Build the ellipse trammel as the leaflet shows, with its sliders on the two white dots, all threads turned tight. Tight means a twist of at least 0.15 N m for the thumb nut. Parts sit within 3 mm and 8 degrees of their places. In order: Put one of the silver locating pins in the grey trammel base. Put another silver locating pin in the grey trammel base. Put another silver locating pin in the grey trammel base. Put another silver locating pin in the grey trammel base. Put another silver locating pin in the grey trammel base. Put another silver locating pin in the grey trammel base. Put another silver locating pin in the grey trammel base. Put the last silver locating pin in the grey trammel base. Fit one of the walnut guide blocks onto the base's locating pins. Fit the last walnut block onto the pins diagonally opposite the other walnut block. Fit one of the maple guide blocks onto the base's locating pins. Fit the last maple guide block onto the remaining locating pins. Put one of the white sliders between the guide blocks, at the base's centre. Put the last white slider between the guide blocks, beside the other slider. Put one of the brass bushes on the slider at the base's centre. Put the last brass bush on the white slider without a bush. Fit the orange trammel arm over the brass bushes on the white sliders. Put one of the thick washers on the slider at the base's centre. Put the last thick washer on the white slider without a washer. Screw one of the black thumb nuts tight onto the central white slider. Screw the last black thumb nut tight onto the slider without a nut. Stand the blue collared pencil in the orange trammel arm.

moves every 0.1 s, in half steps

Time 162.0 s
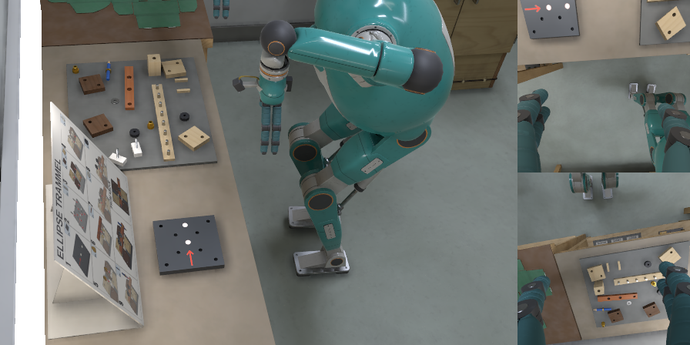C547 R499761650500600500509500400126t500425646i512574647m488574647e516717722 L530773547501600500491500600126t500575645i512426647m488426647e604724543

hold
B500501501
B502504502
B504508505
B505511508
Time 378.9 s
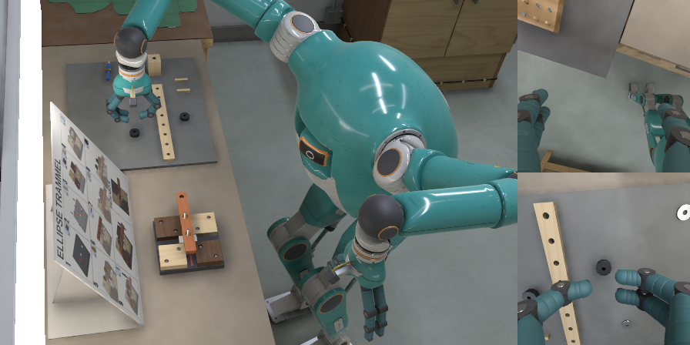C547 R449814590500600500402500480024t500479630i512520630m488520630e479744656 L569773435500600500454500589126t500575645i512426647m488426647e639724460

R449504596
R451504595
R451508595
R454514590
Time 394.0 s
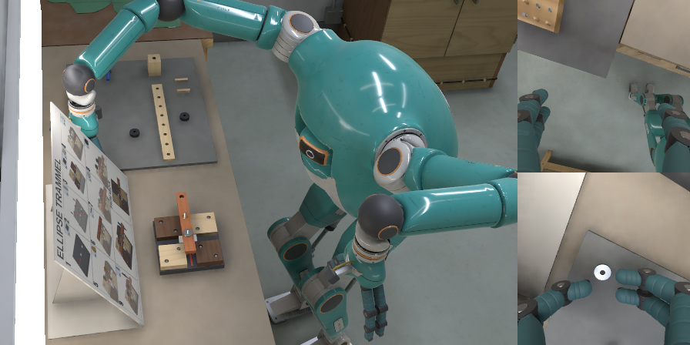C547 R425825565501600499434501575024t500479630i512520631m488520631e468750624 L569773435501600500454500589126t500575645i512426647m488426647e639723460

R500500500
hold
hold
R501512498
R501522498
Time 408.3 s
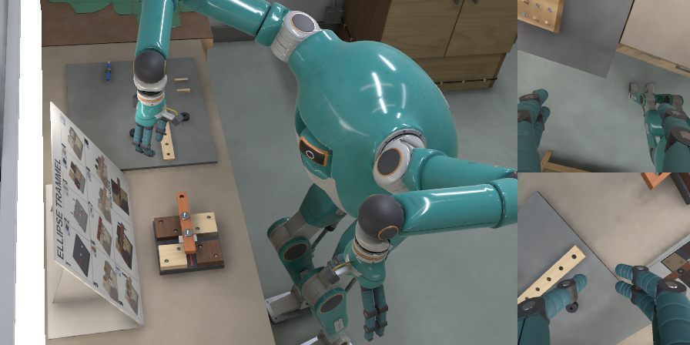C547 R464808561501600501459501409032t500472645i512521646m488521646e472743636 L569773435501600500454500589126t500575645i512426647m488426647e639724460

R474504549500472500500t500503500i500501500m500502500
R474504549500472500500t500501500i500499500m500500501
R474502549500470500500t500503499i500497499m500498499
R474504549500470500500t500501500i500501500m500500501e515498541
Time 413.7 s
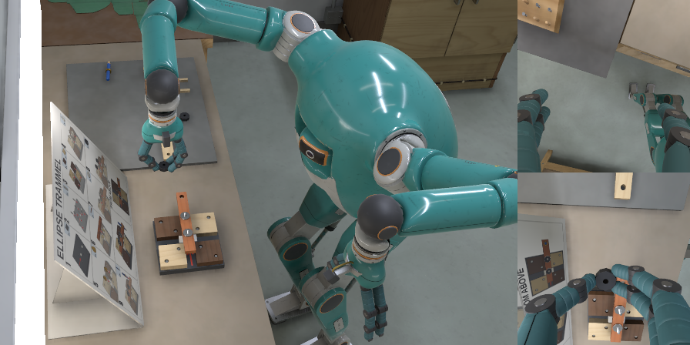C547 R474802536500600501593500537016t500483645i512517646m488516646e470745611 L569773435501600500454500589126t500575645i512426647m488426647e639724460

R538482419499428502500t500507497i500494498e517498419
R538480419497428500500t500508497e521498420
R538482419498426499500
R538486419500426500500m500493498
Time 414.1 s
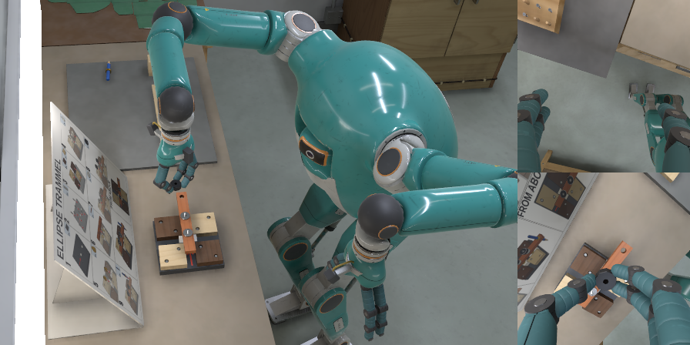C547 R482798520499600500565500576016t500483645i512517646m488516646e475744592 L569772435501600500454500589126t500575645i512426647m488426647e639723460

R535498422500430500500
R530510434497436500500
R522528453499448502500
R511534475499468502500e510512479
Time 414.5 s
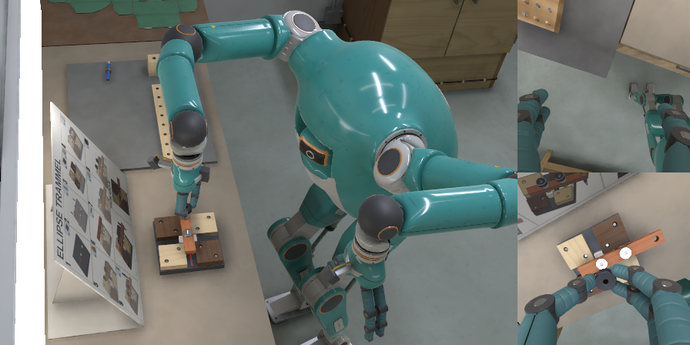C547 R489799505499600500519500598016t500484645i512517646m488516646e481748578 L569773435501600500454500589126t500575645i512426647m488426647e639724460

R502530491500484500500
R500516500
hold
hold
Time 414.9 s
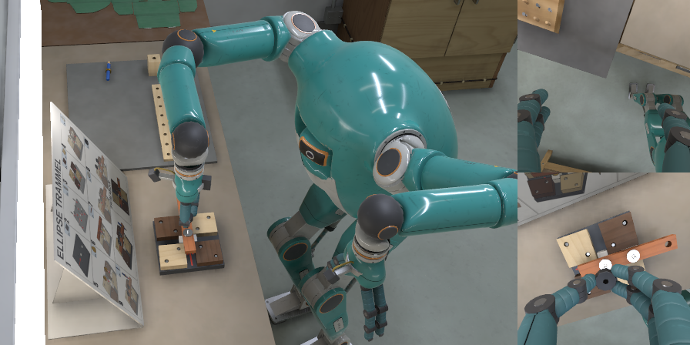C547 R490804503499600501508500600016t500484645i512517646m488516647e481749577 L569773435501600500454500589126t500575645i512426647m488426647e639724460

hold
hold
R500508500
R502518501
R502526501
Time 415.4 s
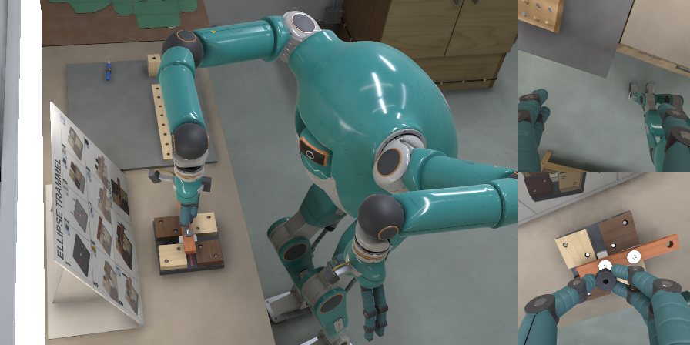C547 R490806503499600500508500600016t500484645i512517646m488516647e481750577 L569773435501600500454500589126t500575645i512426647m488426647e639724460

R500528500
R501524498
R501518498
R500510500
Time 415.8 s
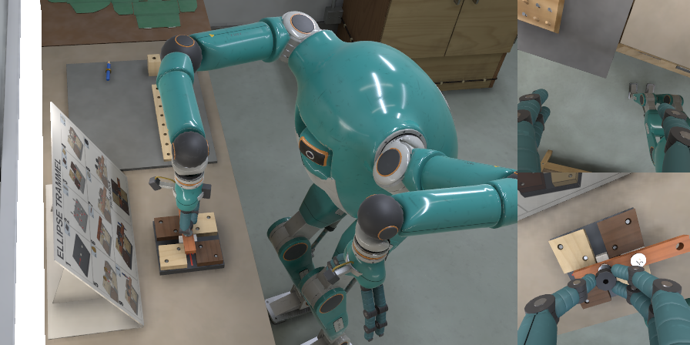C547 R490811503499600501508500600016t500484645i512517646m488516647e481753577 L569773435501600500454500589126t500575645i512426647m488426647e639724460

hold
hold
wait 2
R501498498
hold
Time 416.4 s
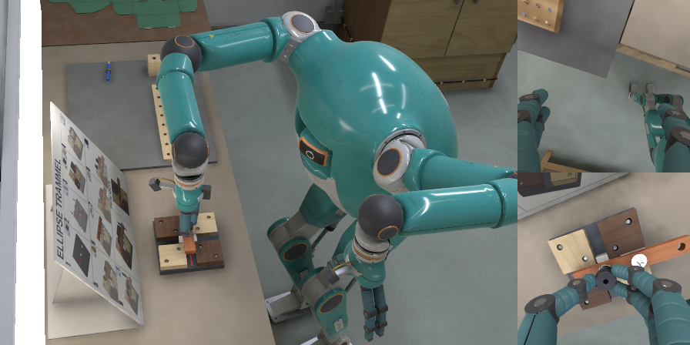C547 R490811503499600500508500600016t500484645i512517646m488516647e480754577 L569773435501600500454500589126t500575645i512426647m488426647e639724460

hold
R500498500
hold
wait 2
R500502500
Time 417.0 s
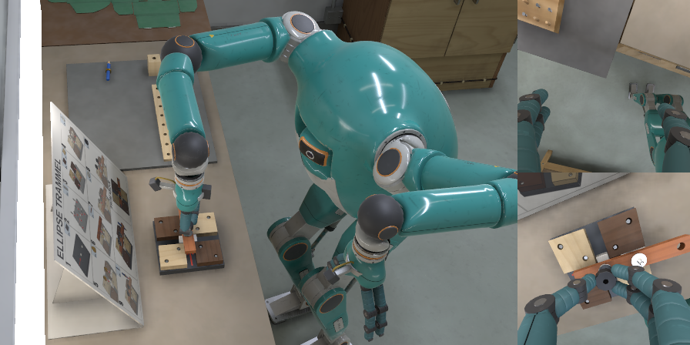C547 R490811503499600500508500600016t500484645i512517646m488516647e481753577 L569773435501600500454500589126t500575645i512426647m488426647e639724460

R502504501
R502506501
R500506500
R500506500t500507498m500493497
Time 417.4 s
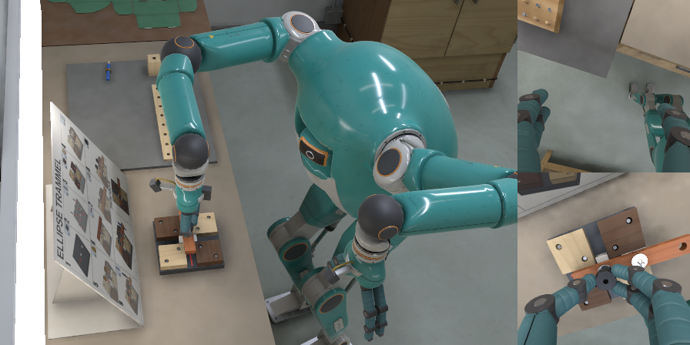C547 R490812503499600500508500600016t500484645i512517646m488516646e480754577 L569773435501600500454500589126t500575645i512426647m488426647e639724460

R500506500
R500506500
hold
Rt500506498i500496499m500495498
Rt500505499i500497499m500496499
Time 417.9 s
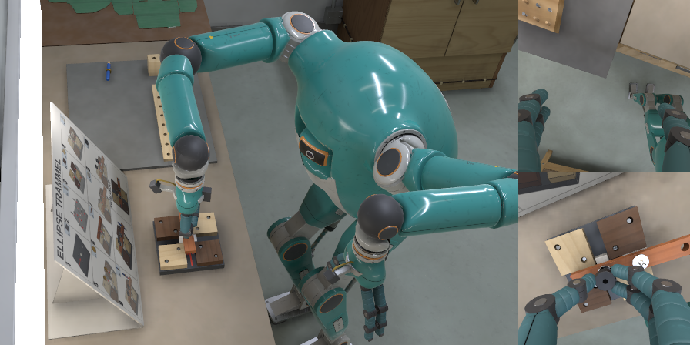C547 R490813503499600500508500600016t500483645i512517646m488516646e480755577 L569773435501600500454500589126t500575645i512426647m488426647e639724460

hold
hold
R500502500t500505498
R500506500500508500500
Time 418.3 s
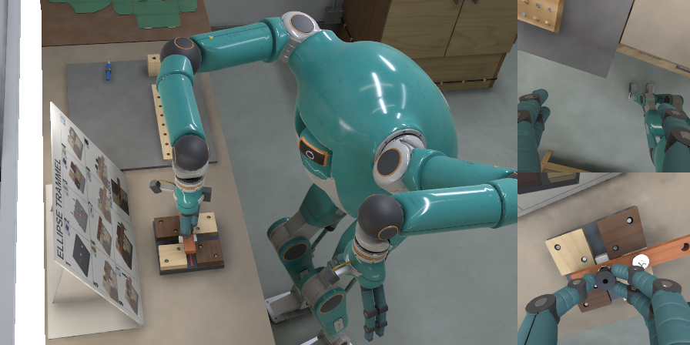C547 R490813503499600500508500600016t500483646i512517646m488516646e480755577 L569773435501600500454500589126t500575645i512426647m488426647e639724460

R498506499500548500500
R497502500500592500500e500494503
R499500502500612500500i500496499m500494498
R499500502502614501500t500506498e504484498
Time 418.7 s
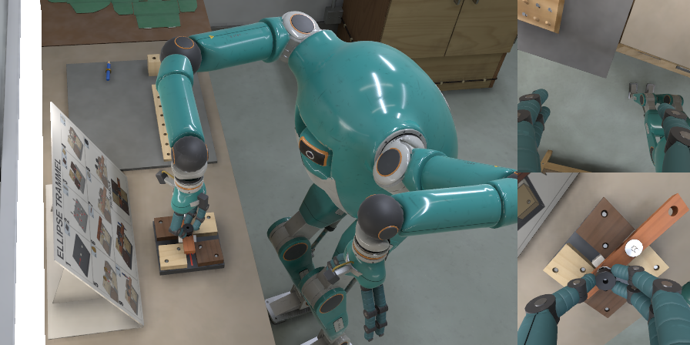C547 R490814503499600500561500579016t500483646i512517646m488516646e480754577 L569773435501600500454500589126t500575645i512426647m488426647e639724460

R499500502502616501500t500507497i500495498
R499500502500616500500t500508497m500493497
R499500502500616500500e500492503
R499500502502616501500m500493498
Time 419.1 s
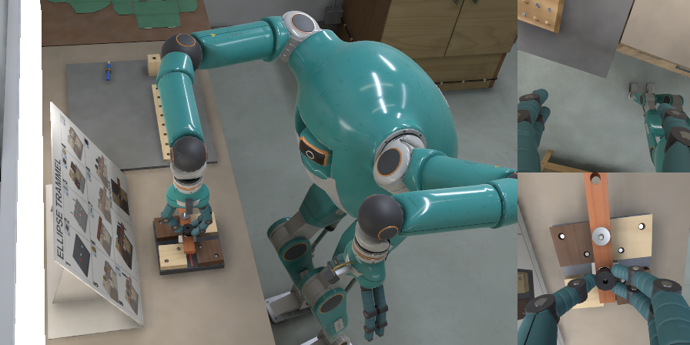C547 R490814503500600501600500503016t500483645i512517646m488516646e481752577 L569773435501600500454500589126t500575645i512426647m488426647e639724460

R500500503502616501500
R500500503500616500500e500488503
R500500503500616500500
R500500503502616501500e503484503
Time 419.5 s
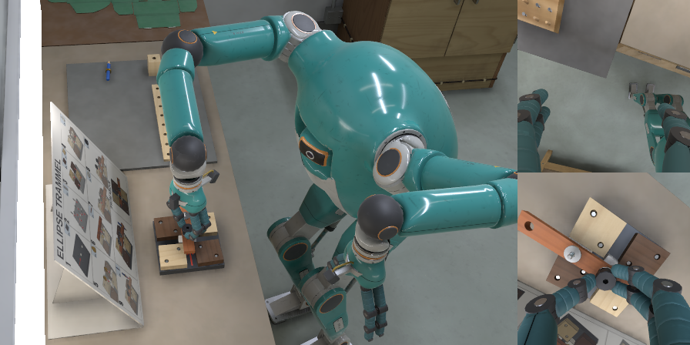C547 R490814504501600501566500425016t500483645i512517646m488516646e481750577 L569773435501600500454500589126t500575645i512426647m488426647e639724460

R502500501502616501500
R504500501500616500500e502484501
R504500501500616500500
R502500501502616501500e506482502
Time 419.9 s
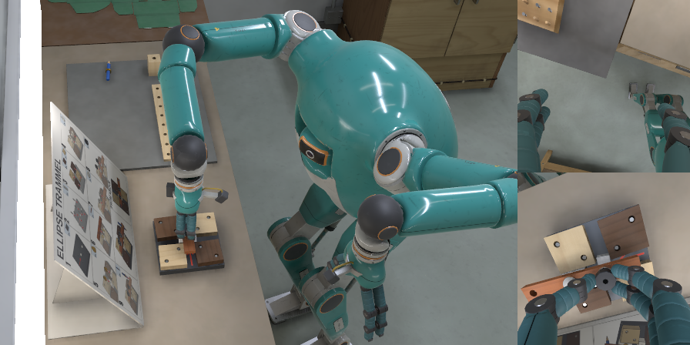C547 R490814504501600500484501401016t500483645i512517646m488516646e482746578 L569773435501600500454500589126t500575645i512426647m488426647e639724460

R503500500502616501500
R503500500500616500500e507480498
R503500500500616500500
R501500498500616500500
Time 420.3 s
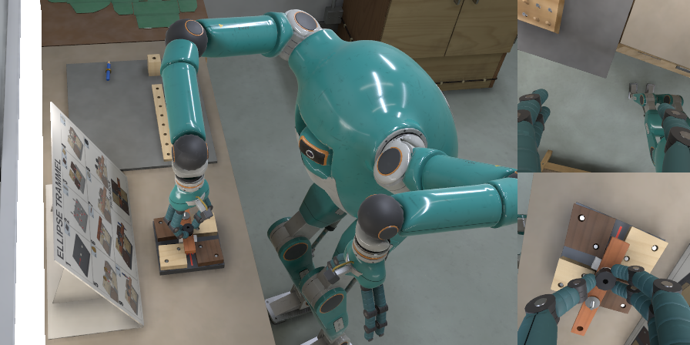C547 R491814504501600500420500440016t500483645i512517646m488516646e483742577 L569773435501600500454500589126t500575645i512426647m488426647e639723460

R503502497500616500500e511482493
R503500497502616501500
R501500498502616501500
R500500497500616500500e514478493
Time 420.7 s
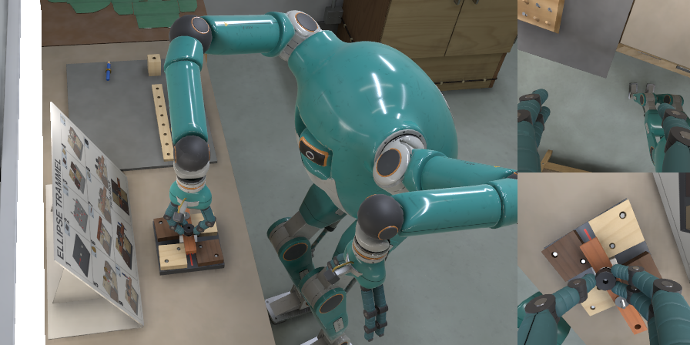C547 R491814503500600500406500534016t500483645i512517646m488516646e486738576 L569773435501600500454500589126t500575645i512426647m488426647e639724460

R500500497500616500500
R498502499502608501500
R498502499500566500500
R500500500500524500500
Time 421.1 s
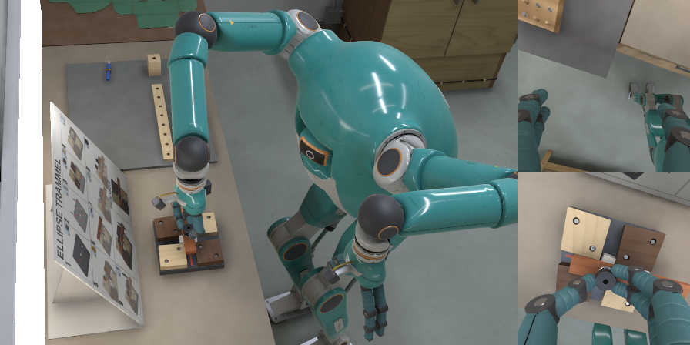C547 R491814503500600500452500588016t500483645i512517646m488516646e488735575 L569773435501600500454500589126t500575645i512426647m488426647e639724460

R500500500
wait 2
Rt500504499i500497500m500496499
Rt500499500i500499500m500499500
Rt500498500i500501500m500502500
Rt500497500i500503500m500503500
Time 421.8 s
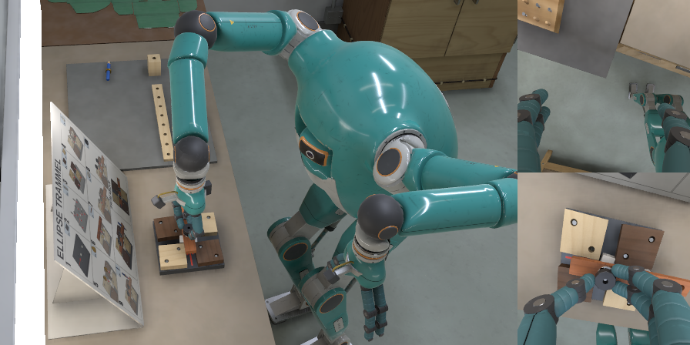C547 R491814503499600500454500589019t500481646i512518646m488517647e488735575 L569773435501600500454500589126t500575645i512426647m488426647e639724460

Ri500503500m500503500
Rt500498500
hold
Rt500499500m500501500
R500500500500474500500t500499500m500501500e500498503
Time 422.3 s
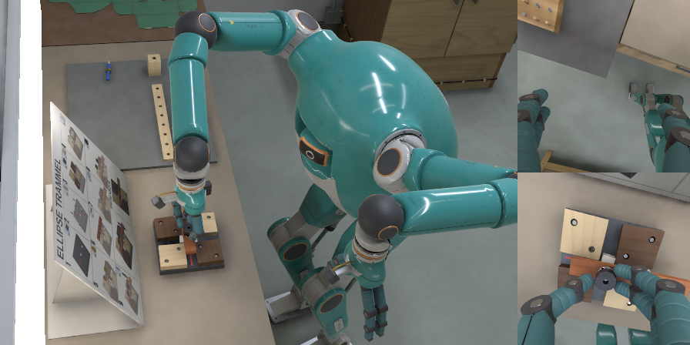C547 R491814503499600500451500587024t500479646i512520646m488520647e488735575 L569773435501600500454500589126t500575645i512426647m488426647e639724460

R500500500500428500500t500499500m500501500
R502500501500396500500m500501500
R500500503498386499500e486518507
R499500502498384499500
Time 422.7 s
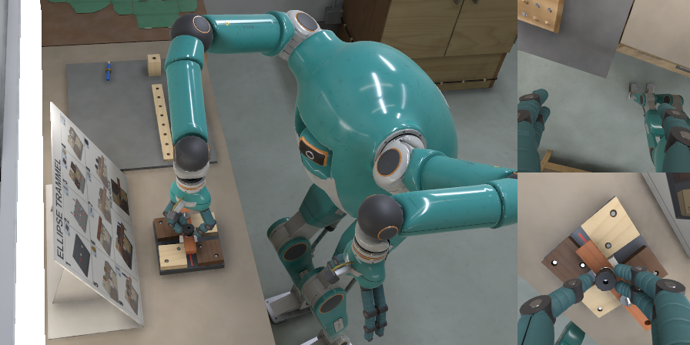C547 R491814503500600499404500529025t500478646i512520646m488521647e486738576 L569773435501600500454500589126t500575645i512426647m488426647e639724460

R499500502500384500500
R499498502500386500500e489520504
R499500502498386499500
R499500502498384499500e490518505
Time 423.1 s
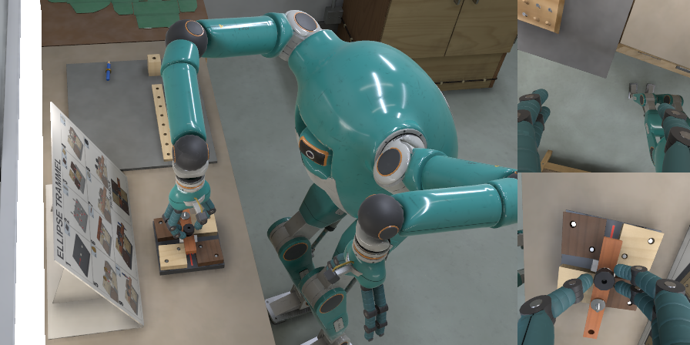C547 R491814503501600500417500445025t500478646i512520646m488521647e483743577 L569773435501600500454500589126t500575645i512426647m488426647e639724460

R499502502500384500500
R499500502500386500500e496514499
R499500502500386500500
R498498499500384500500e496512499
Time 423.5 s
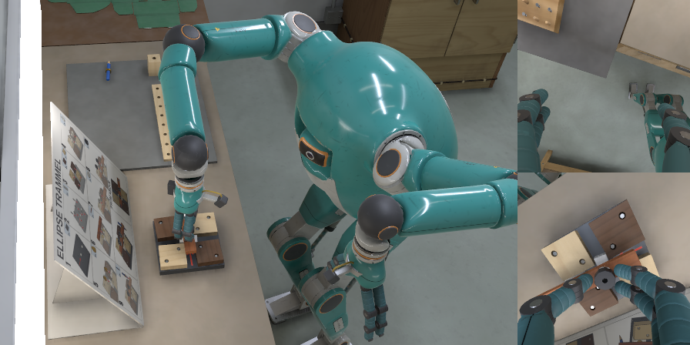C547 R490814504500600500489500401025t500478646i512520646m488521647e482746578 L569773435501600500454500589126t500575645i512426647m488426647e639724461

R498500499500384500500
R498500499500386500500e497512500
R497502500501386498500
R498498499500384500500e498510499
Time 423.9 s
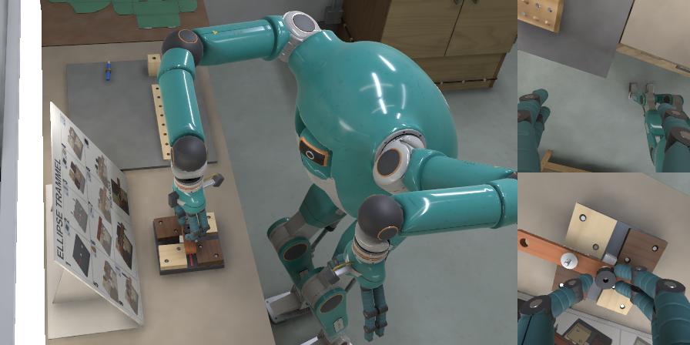C547 R490814504500600501561501420025t500478646i512520646m488521647e481749577 L569773435501600500454500589126t500575645i512426647m488426647e639724460

R498500499498384499500
R498500499498386499500e497510500
R498500499500386500500
R500498497500384500500
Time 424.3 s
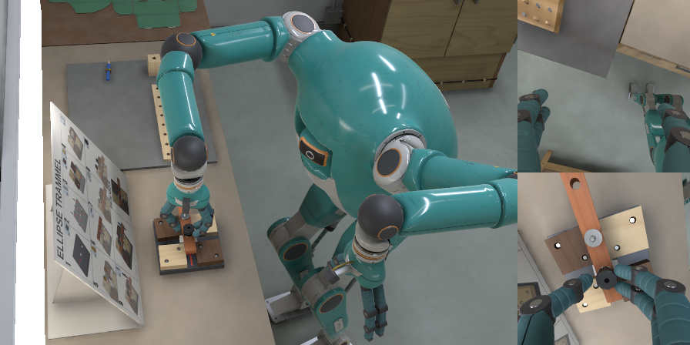C547 R490814503500600501600500507025t500478646i512520646m488521647e481752577 L569773435501600500454500589126t500575645i512426647m488426647e639724460

R501500498500384500500e500508497
R501500498500384500500
R501500498500384500500e499508502
R501502498498386499500
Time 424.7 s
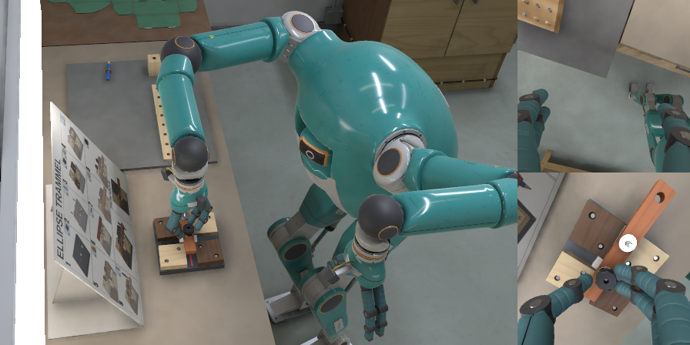C547 R490814503499600501558500581025t500478646i512520646m488521647e480754577 L569773435501600500454500589126t500575645i512426647m488426647e639724460

R501500498498386499500e499502502
R502500501500412500500t500505500i500496501m500495500
R502498501500458500500
R500502500500488500500t500505500i500496500m500495500
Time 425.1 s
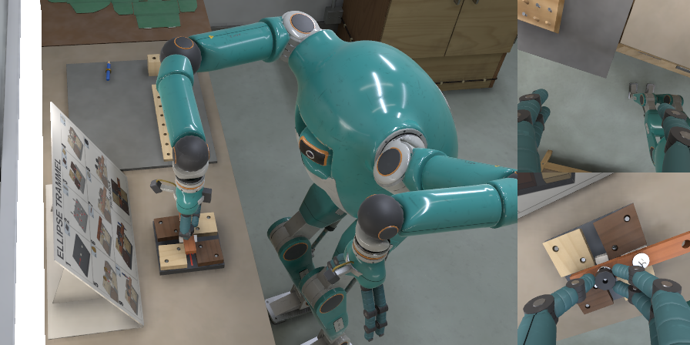C547 R490814503499600500511500599019t500482646i512518647m488518647e480755577 L569773435501600500454500589126t500575645i512426647m488426647e639724460

Rt500501500i500494500m500499500
R500500500i500494500
Rt500502499i500499499m500497499
Rt500506498i500498498m500495498
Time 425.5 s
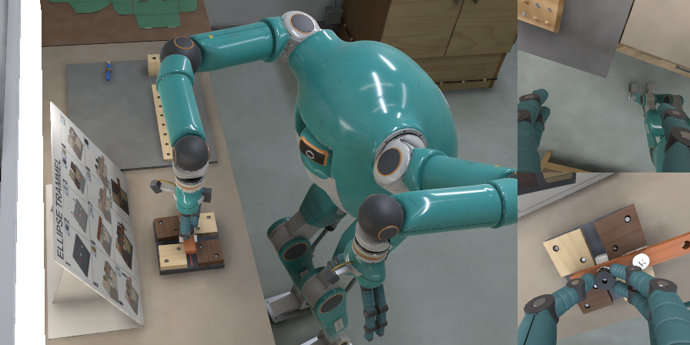C547 R490814503499600500511500599018t500481646i512515647m488518647e480755577 L569773435501600500454500589126t500575645i512426647m488426647e639724460

Rt500509497i500497498m500494498
R500500500500526500500
R497500500500570500500t500507498i500496499
R497500500500598500500t500506498
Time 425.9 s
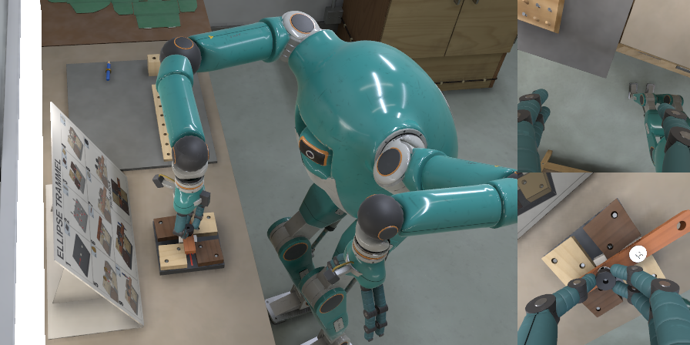C547 R490814503499600500544500590016t500483645i512516647m488517647e480755577 L569773435501600500454500589126t500575645i512426647m488426647e639724460

R499500502502606501500e503488500
R499500502502608501500t500507497i500495498m500494498
R499500502500610500500t500508497i500494498m500493498
R499500502500610500500t500509497m500492498e502488501
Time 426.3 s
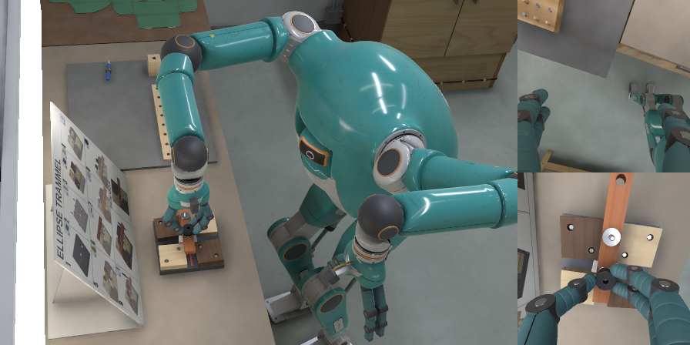C547 R490814503500600501596500529016t500484645i512516647m488517647e480753577 L569773435501600500454500589126t500575645i512426647m488426647e639724460

R500500500500608500500
R500500500500608500500
R500500503500610500500i500493498e500490503
R500500503502610501500
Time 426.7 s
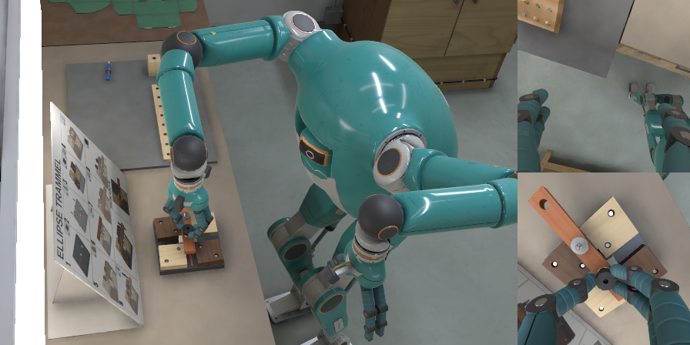C547 R490814504500600501591500458015t500484645i512516647m488517647e481751578 L569773435501600500454500589126t500575645i512426647m488426647e639724460

R500500500502608501500e504484501
R500502500500608500500
R500500500500608500500
R502502501500610500500e502486501
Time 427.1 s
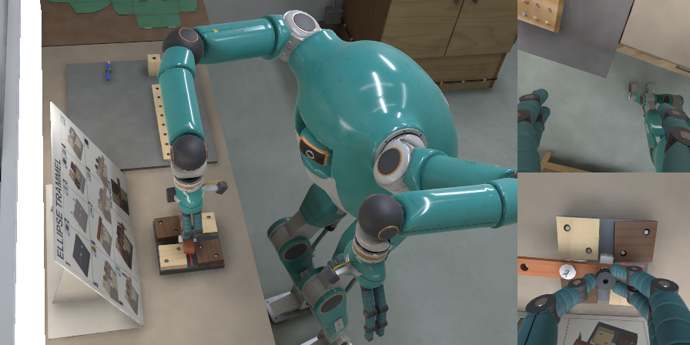C547 R490814504500600501521500402015t500484645i512515647m488517647e481748578 L569773435501600500454500589126t500575645i512426647m488426647e639724460

R502502501500610500500
R501500498500608500500
R501502498502608501500e507486498
R503502500502608501500
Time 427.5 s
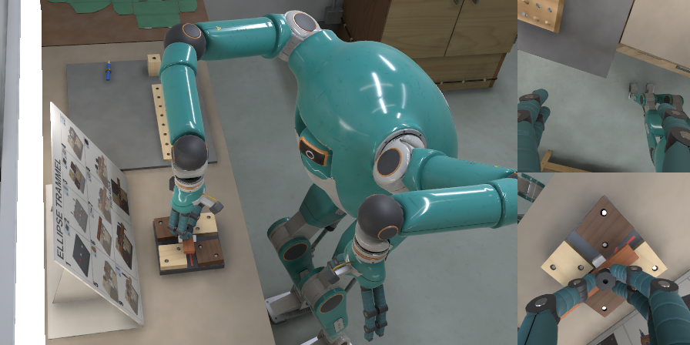C547 R490814504500600500442500418015t500484645i512515647m488517647e482745577 L569773435501600500454500589126t500575645i512426647m488426647e639724460

R503502500500608500500e507482498
R500502500500610500500
R500502500500610500500
R501502498500608500500e510482495
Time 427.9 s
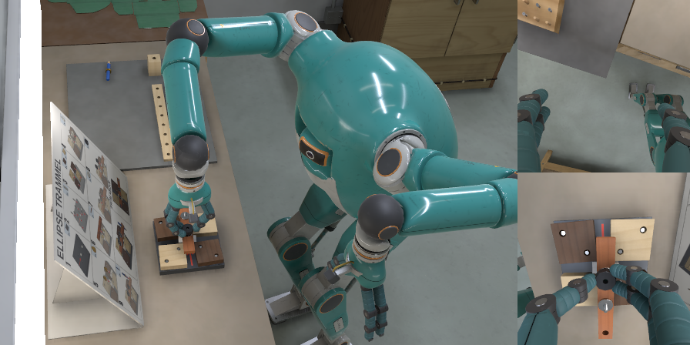C547 R491814503500600499401500487015t500484645i512515647m488517647e484742577 L569773435501600500454500589126t500575645i512426647m488426647e639724460

R501502498500608500500
R500502497500610500500
R500502500501610498500e512480495
R500502500500610500500
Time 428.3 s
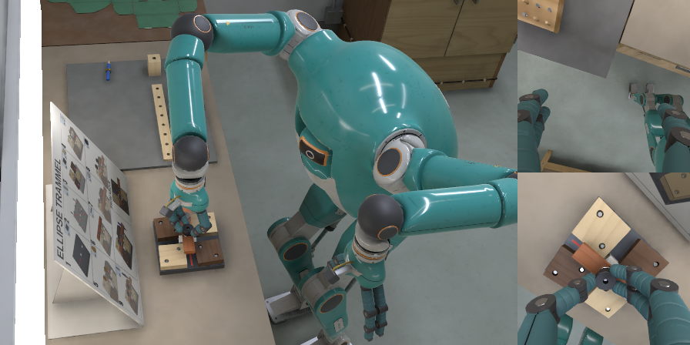C547 R490814503500600499424500565015t500484645i512515647m488517647e486737576 L569773435501600500454500589126t500575645i512426647m488426647e639724460

R498502499502608501500
R500502500502584501500
R500502500500540500500
hold
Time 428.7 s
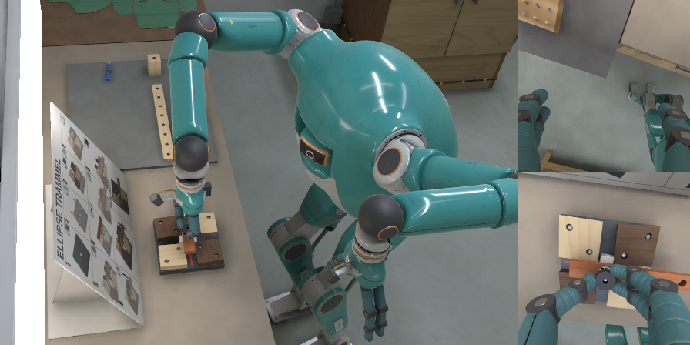C547 R490814503499600500463500593015t500484645i512515647m488517647e488735575 L569773435501600500454500589126t500575645i512426647m488426647e639724460

hold
R500502500500500500500
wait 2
Rt500504499i500497499m500496499
Rt500501500i500499500m500499500
Rt500499500i500502500m500502500
Rt500497500i500503500m500503500
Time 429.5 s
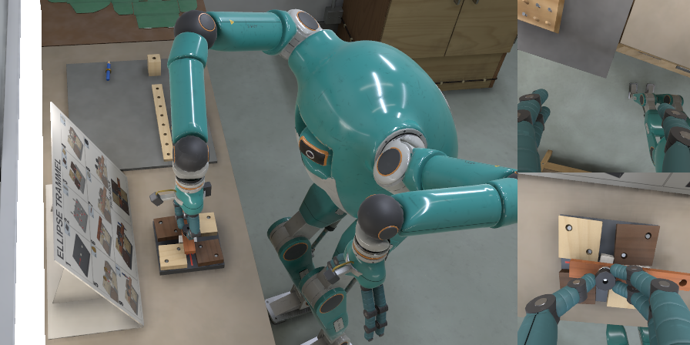C547 R490814503499600500464500593017t500482646i512516647m488517647e488735575 L569773435501600500454500589126t500575645i512426647m488426647e639724460

Rt500496500i500504500m500504500
Ri500504500m500504500
Rm500502500
hold
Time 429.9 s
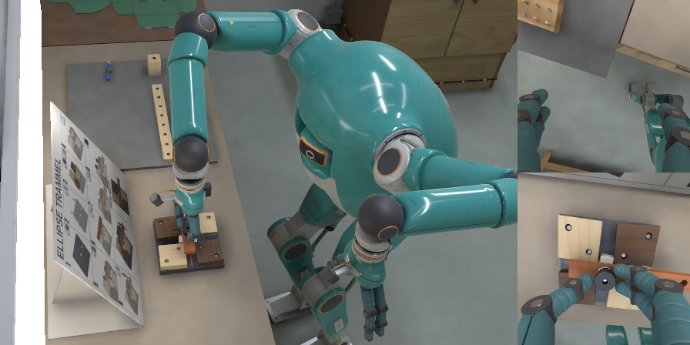C547 R490814503499600500463500593025t500479646i512520647m488521647e488735575 L569773435501600500454500589126t500575645i512426647m488426647e639724460

R500498500500474500500e500500500
R500498500500430500500
R502498501500402500500e489516504
R500502503498394499500
